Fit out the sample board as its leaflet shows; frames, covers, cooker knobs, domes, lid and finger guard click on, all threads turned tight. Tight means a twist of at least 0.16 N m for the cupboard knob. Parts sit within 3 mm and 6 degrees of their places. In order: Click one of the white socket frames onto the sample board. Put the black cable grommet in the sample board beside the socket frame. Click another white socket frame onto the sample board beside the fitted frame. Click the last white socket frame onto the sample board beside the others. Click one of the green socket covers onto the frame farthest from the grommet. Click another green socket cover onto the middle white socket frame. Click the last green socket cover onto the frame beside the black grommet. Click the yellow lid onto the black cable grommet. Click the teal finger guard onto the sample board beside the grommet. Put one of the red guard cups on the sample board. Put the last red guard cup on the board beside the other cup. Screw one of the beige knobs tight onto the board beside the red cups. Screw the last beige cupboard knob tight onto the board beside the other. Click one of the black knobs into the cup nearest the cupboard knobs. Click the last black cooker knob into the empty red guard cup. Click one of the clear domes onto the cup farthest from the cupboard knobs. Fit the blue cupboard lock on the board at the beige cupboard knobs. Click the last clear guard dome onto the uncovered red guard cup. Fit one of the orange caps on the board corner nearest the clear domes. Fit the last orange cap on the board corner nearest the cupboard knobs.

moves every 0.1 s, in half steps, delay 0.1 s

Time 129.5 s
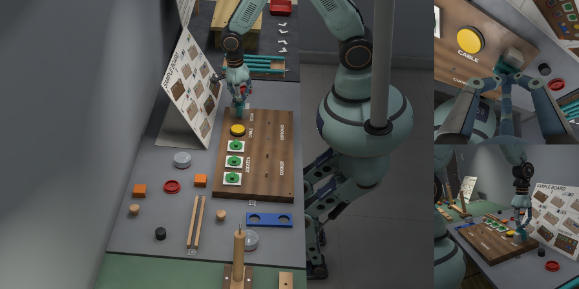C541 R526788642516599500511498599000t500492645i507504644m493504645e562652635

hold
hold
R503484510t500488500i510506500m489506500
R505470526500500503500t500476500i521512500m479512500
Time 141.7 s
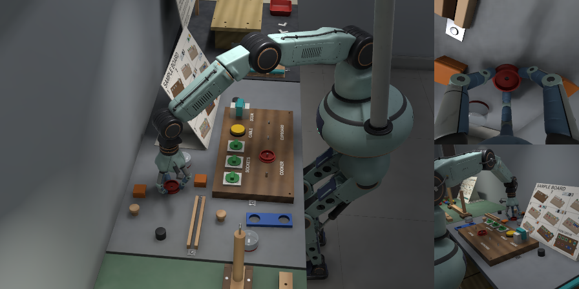C541 R466812554500600501401500512047t500470647i527516647m472516646e534709590

R500496500t500511496i486492494m514492495
R500478500i487492495
R507458500
R540442503500490500500
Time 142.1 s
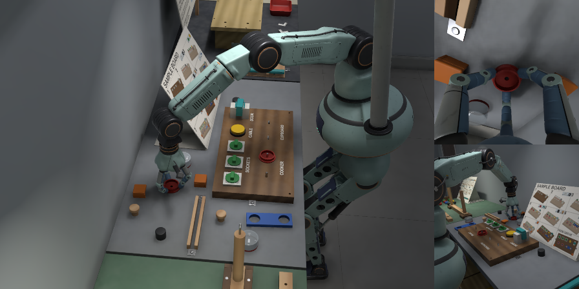C541 R466810554500600501401500512044t500471646i526515646m473516646e535708590

R581440506500478500500
R610452508500470500500
R624468508501464498500
R627478508501462498500
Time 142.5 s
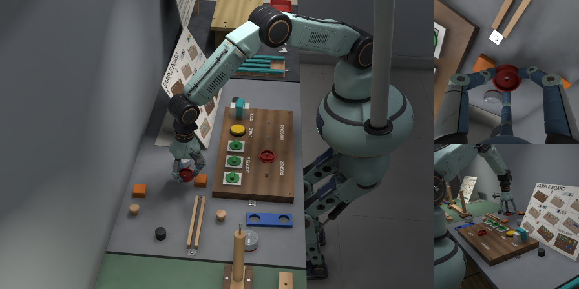C541 R481798555499600500400499498044t500471646i526515646m473516646e542686592

R631482506501458498500
R631482509501456498500
R631484509501458496500
R631486509501460496500
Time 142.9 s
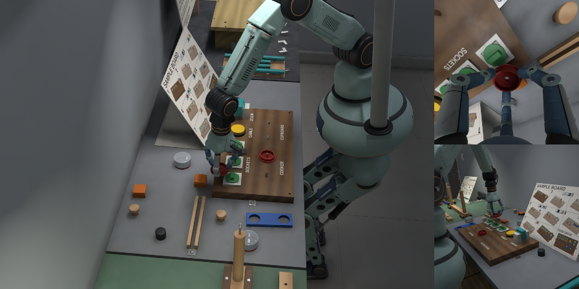C541 R505795557499600500404499472044t500471646i526515646m473516646e555667594

R628490506501464498500
R615500507501470498500
R598514506500476497500
R560526503500484497500
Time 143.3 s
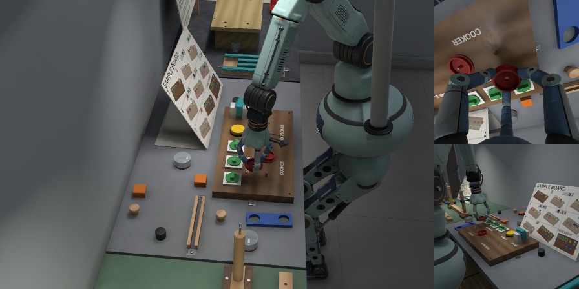C541 R533792559499600500416499446044t500471646i526515646m473516646e567656595

R524530501
R504524501501498498500
R500514500
hold
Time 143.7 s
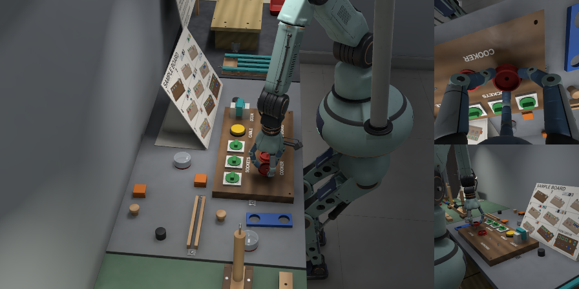C541 R544797560500600501421501438044t500471646i526515646m473516646e567657592

R500502500
hold
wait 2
R500502500
R500504500t500509497i488493496m514494495
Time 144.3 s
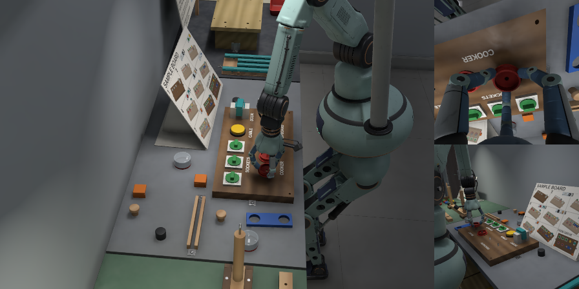C541 R544798560500600501422501438044t500471646i526515646m473516646e566658592

R500508500
R500510500
R500512500
R500512500
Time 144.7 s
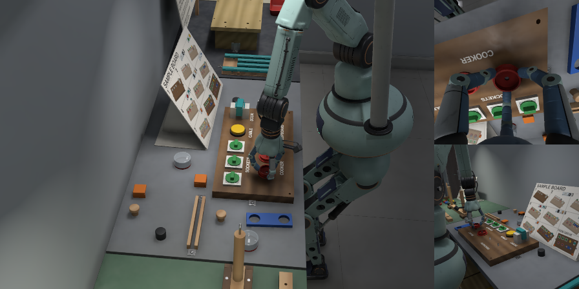C541 R544800560500600501421501438044t500471646i526515646m473516646e566659591

R500510500
R500510500
R500512500
R500512500
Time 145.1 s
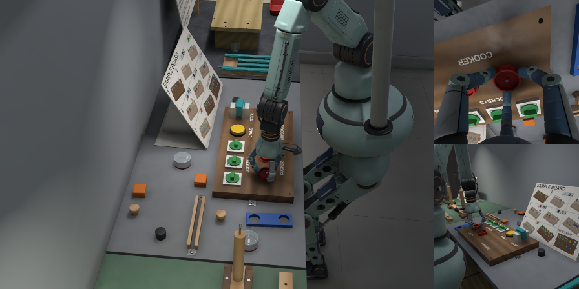C541 R544802560500600501421501438044t500471646i526515646m473516646e564661590

R500512500
R500512500i486494495m513493495
R500500500
hold
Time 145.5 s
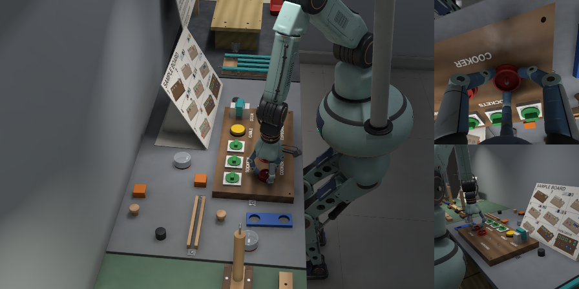C541 R544804560500600501422501438044t500471646i526515646m474516645e563662589

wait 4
Ri487493495m512493496
Rt500504499i494497498m506497498
Rt500499500i500501500m500501500
Rt500498500i502501500m498501500
R500498500500502500500t500496500i504502500m497502500
R495482506t500492500i507504500m493504500
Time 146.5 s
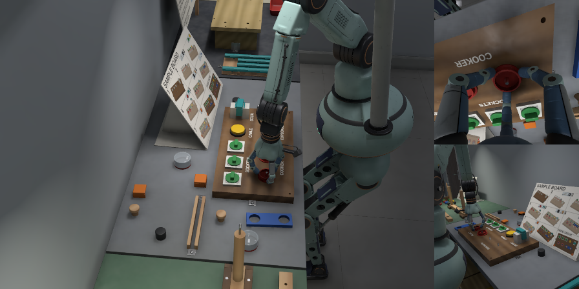C541 R544804560500600501421501438048t500469646i528516646m472517646e563662589

R490464517500504500500t500492500
R469450547500512500500i504502500m497501500
R450444573500522500500
R446452582500524500500m500500501
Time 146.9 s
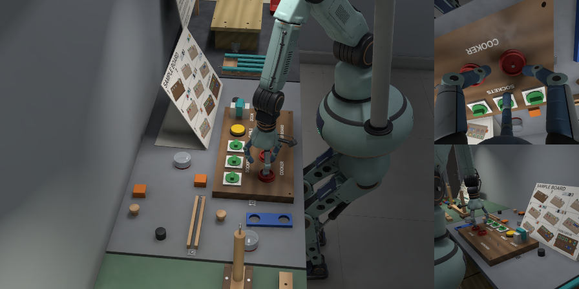C541 R541797564500600500419500442062t500461646i534520646m466520646e565657595

R451470575500520500500
R467496550501512498500
R483516522
R495518506502502501500
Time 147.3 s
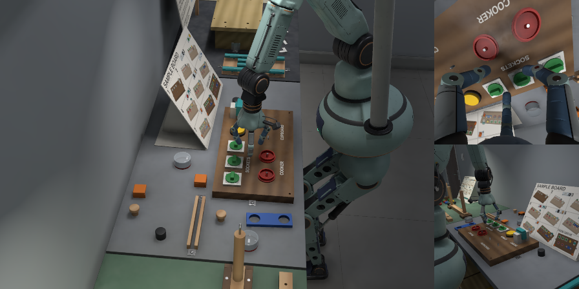C541 R531791580501600500411501454063t500460646i534520646m466520647e565653606

hold
hold
hold
B500501500
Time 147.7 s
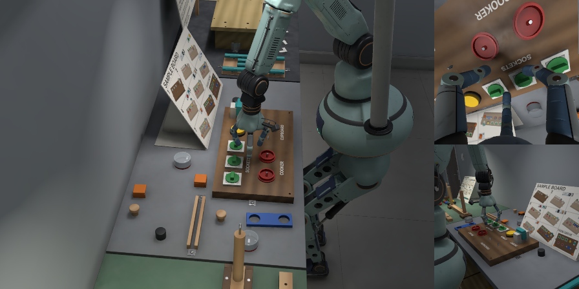C541 R530793580500600500411500455063t500460646i534520646m466520647e564654606

B500503500
B500507500
B500512500
B501516500
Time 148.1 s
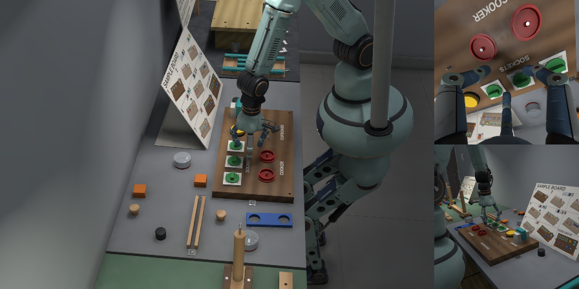C541 R530793578500600500411500455063t500460646i534520646m466520647e564654604

B501519500
B501522500
B500525500
B500528500
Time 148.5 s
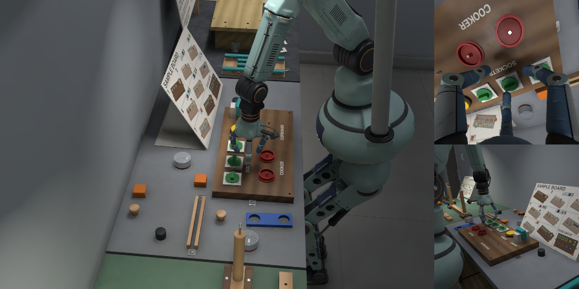C541 R529793570500600500411500455063t500460646i534520646m466520647e562654597

B501531499
B501533499
B501535500
B501536500
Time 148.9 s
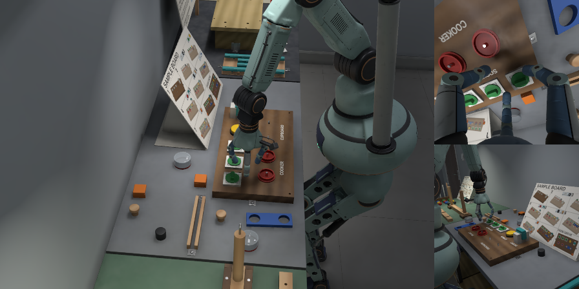C541 R527793558500600500411500455063t500460646i534520646m466520647e560654584

B501537500
B501538500
B501539500
B501539499
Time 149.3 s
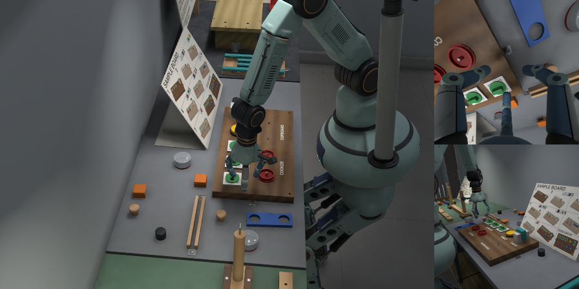C541 R525793542500600500411500455063t500460646i534520646m466520647e558654568

B501538499
B501537500
B501535500
B501534500
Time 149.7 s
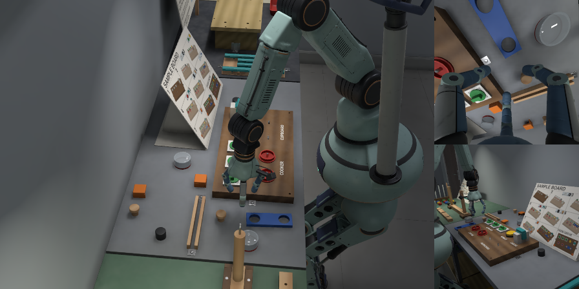C541 R522793524500600500411500455063t500460646i534520646m466520647e556654551

B501532500
B501530500
B500527500
B500523500
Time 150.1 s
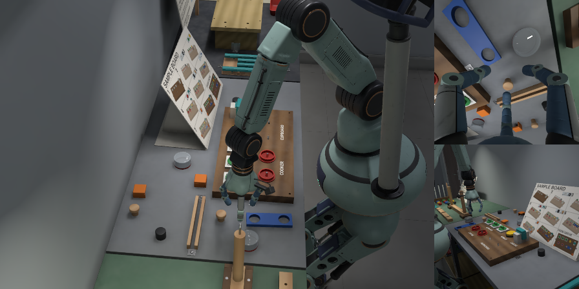C541 R520793512500600500411500455063t500460646i534520646m466520647e554654537

B501520500
B501517499
B500514499
B500510500
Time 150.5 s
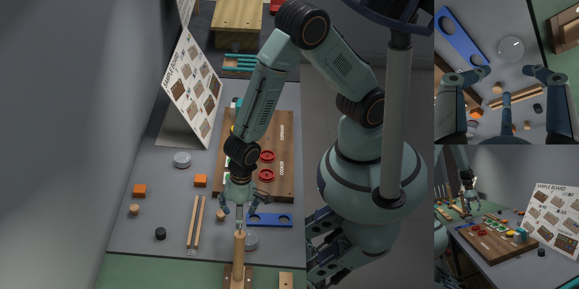C541 R519793502500600500411500455063t500460646i534520646m466520647e552654528

B500506500
hold
hold
hold
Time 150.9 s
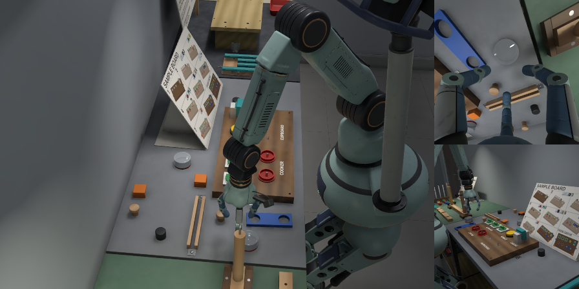C541 R518793500500600500410500455063t500460646i534520646m466520647e552654525

hold
hold
R494488508500498500500t500504500i496498500m504497500
R487478520500492500500
R468492549500482500500t500504500i496498500
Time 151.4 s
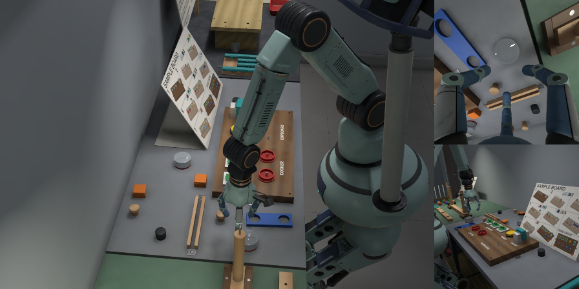C541 R518792501500600500411501455062t500461646i534519646m467520647e552654526

R452516577500472500500i497498500m504498499
R450532580500470500500t500506499i492495498m508495498
R458538566502474501500t500502500i498499499m503498499
R474536541502484501500t500500501i502501501m498501501
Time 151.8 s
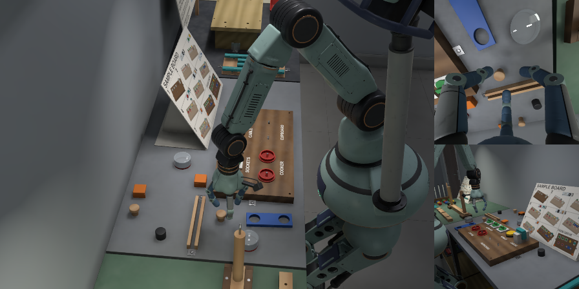C541 R510794514501600499420500440050t500466646i528516646m472516646e548655532

R489530514502492501500
R498520503
R500510500
hold
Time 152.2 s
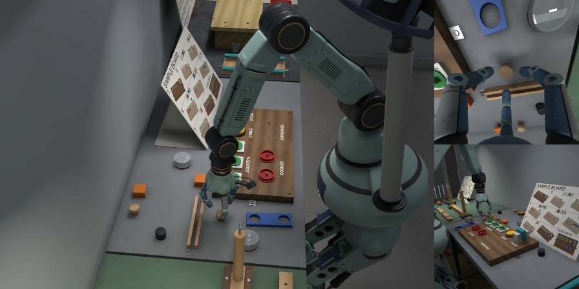C541 R506800519501600500425501434052t500466647i530517647m471517647e542660534

hold
R502520501t500506500i495497500m505497500
R503540502501500498500
R502538501t500506500i495497500m505497500
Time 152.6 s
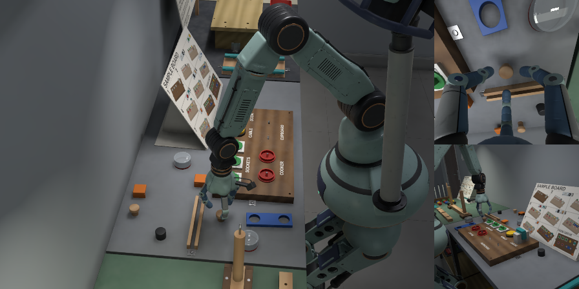C541 R506801519500600500425500434052t500466647i530517647m471517647e541661533

R500526500t500506500i495497500m505497500
R500514500t500506500i495497500m505497500
Rt500506500i495497500m505497500
Rt500506500i495497500m505497500
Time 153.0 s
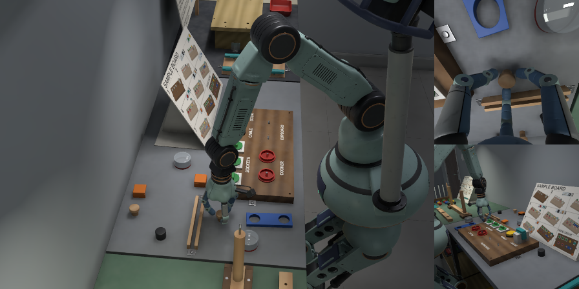C541 R507808519501600501425501434037t500474647i524514647m477513647e537666532

Rt500506500i495497500m505497500
Rt500502499i498499499m502499499
Rt500505497i493496496m507496496
Rt500509496i488493494m512493494
Rt500511495i487492493m514492493
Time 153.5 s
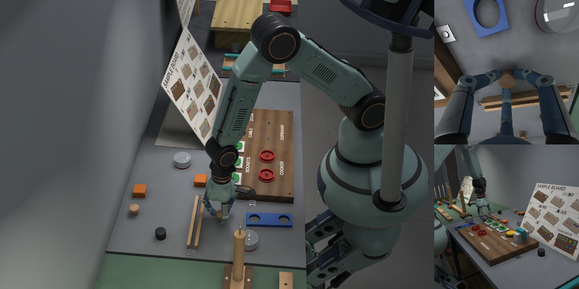C541 R507808519501600501425501434028t500479647i520512647m480511647e537666532

Ri487493494m513493494
hold
R500496500
R500478500t500509496
